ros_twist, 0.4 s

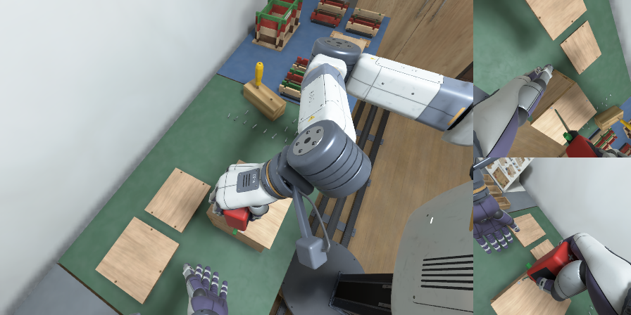R 438 83 343, 0 3 -100, 91 40 1, 35, tips 23 23 124, 20 74 126, 4 71 125, -13 66 122, -27 68 110. L 446 160 267, 15 -95 -26, -28 -29 91, 31, tips 56 -103 74, 27 -145 95, 4 -154 102, -18 -145 97, -40 -123 85. Base. Camera 376 175 773, 26 -40 -88, -87 -49 -3

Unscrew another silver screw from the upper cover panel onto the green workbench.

right_twist: {linear: {x: -0.018, y: 0.000, z: -0.020}, angular: {x: 0.00, y: 0.00, z: 0.00}}
right_gripper: {position: 0.020}
right_thumb: {thumb_x: 0.000, thumb_y: 0.000, thumb_z: 0.000}
right_index: {index_x: 0.000, index_y: 0.000, index_z: 0.000}
right_middle: {middle_x: 0.000, middle_y: 0.000, middle_z: 0.000}
right_ring: {ring_x: 0.000, ring_y: 0.000, ring_z: 0.000}
right_little: {little_x: 0.000, little_y: 0.000, little_z: 0.000}
left_twist: {linear: {x: 0.000, y: 0.000, z: 0.000}, angular: {x: 0.00, y: 0.00, z: 0.00}}
left_gripper: {position: 0.031}
left_thumb: {thumb_x: 0.000, thumb_y: 0.000, thumb_z: 0.000}
left_index: {index_x: 0.000, index_y: 0.000, index_z: 0.000}
left_middle: {middle_x: 0.000, middle_y: 0.000, middle_z: 0.000}
left_ring: {ring_x: 0.000, ring_y: 0.000, ring_z: 0.000}
left_little: {little_x: 0.000, little_y: 0.000, little_z: 0.000}
cmd_vel: {linear: {x: 0.000, y: 0.000}, angular: {z: 0.000}}
